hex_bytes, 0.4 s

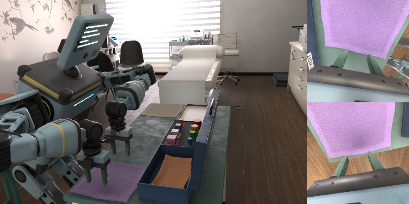R -253 584 849, -1 100 0, 95 1 -32, 58. L -185 585 1054, 0 100 0, -95 -1 31, 58. Base. Camera 654, -2 32 95, 100 7 0

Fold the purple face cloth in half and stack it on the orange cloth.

7FF8049C18008008007918057E39BA7FB7FC81D792800800800
